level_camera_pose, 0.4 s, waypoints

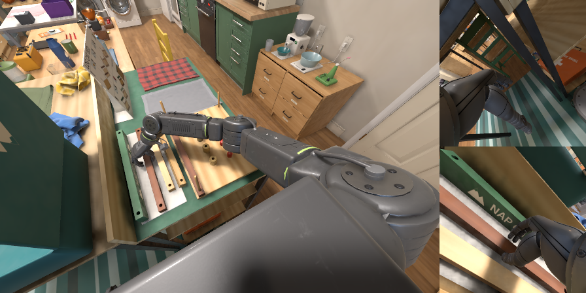R -302 575 314, -3 100 -2, -89 -3 -46, 31, tips 13 18 104, 20 61 106, 5 61 105, -8 34 56, -18 33 51. L -324 715 -142, 0 100 0, 47 0 -88, 81, tips 13 10 103, 18 -89 104, 3 -90 105, -11 -90 102, -24 -88 86. Base. Camera 1430, 0 83 56, 100 0 0
R424644329497600498411497454031t500500500i500500500m500500500r500500500l500500500 L419679214500600500547500412081t500500500i500500500m500500500r500500500l500500500 B500500500

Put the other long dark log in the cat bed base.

R424646328497600498412496453031
